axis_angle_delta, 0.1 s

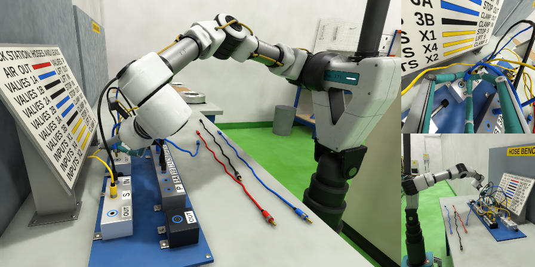R 731 -90 89, 37 -76 -54, -90 -44 0, 6, tips 0 -15 198, 4 6 196, -4 6 196. Base. Camera 682 523 354, -29 -89 -35, -96 29 6

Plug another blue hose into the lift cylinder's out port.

position: 0.0 0.0 0.0; rotation: 0.77 0.38 0.51 0.1; gripper: 2.7; thumb: 0.0 2.7 -1.1; index: -2.3 -1.7 -1.4; middle: 2.4 -1.8 -1.4
base: 0.0 0.0 0.0
